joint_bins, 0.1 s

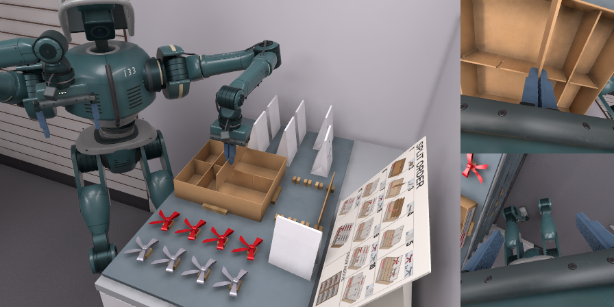R joints 129 39 -93 114 -53 97 -103, 330 -123 307, 0 0 -100, 0 -100 0, 110. L joints 122 69 -120 122 -81 84 6, 371 296 132, 0 0 -100, -70 -71 0, 2. Torso joints 333. Base. Camera 1239 -61 778, -77 32 -55, 37 93 1

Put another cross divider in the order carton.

128 128 128 128 128 128 128 255 127 128 128 128 127 127 128 0 128 128 128 128
